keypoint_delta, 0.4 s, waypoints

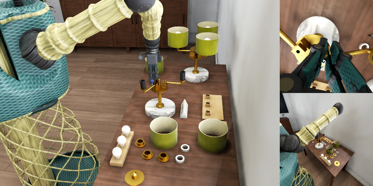R 25 715 1301, -1 100 0, 17 0 99, 9. Base. Camera 937, -4 53 84, 100 7 0

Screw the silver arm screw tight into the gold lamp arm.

R510500514488501517513501479 B500500500
